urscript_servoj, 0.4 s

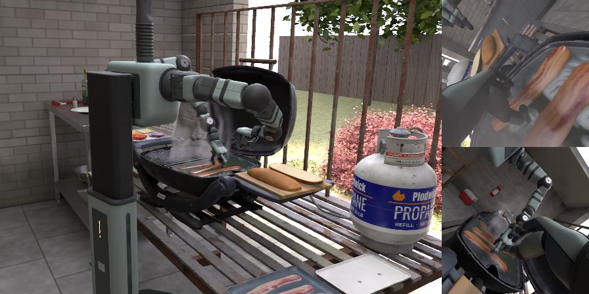R joints 91 91 61 117 22 -48 -135, 328 -229 383, 6 57 -82, 8 82 57, 13, tips 12 26 104, 20 51 105, 6 52 105, -8 34 56. L joints 106 -11 21 95 -19 -4 -79, 383 -79 251, 0 0 -100, 12 99 0, 31, tips 13 -10 91, 13 -69 92, 5 -36 62, -8 -34 55. Torso joints 822. Base. Camera -898 -1306 772, 71 67 -24, 69 -72 2
servoj([1.5969, 1.5903, 1.0718, 2.0441, 0.3773, -0.8453, -2.3523]) # right
rq_move(215) # right
set_thumb([0.012, 0.026, 0.104]) # right
set_index([0.020, 0.051, 0.105]) # right
set_middle([0.006, 0.052, 0.105]) # right
set_ring([-0.008, 0.034, 0.056]) # right
servoj([1.8468, -0.1956, 0.3728, 1.6602, -0.3367, -0.0752, -1.3745]) # left
rq_move(158) # left
set_thumb([0.013, -0.010, 0.091]) # left
set_index([0.013, -0.069, 0.092]) # left
set_middle([0.005, -0.036, 0.062]) # left
set_ring([-0.008, -0.034, 0.055]) # left
set_torso([0.822])
set_base([0.000, 0.000, 0.0000])

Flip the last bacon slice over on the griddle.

rq_move(216) # right
set_thumb([0.012, 0.027, 0.104]) # right
set_index([0.020, 0.052, 0.105]) # right
servoj([1.7873, -0.2053, 0.3546, 1.6164, -0.3408, -0.0655, -1.3916]) # left
set_thumb([0.013, -0.009, 0.091]) # left
set_base([0.000, 0.000, 0.0002])
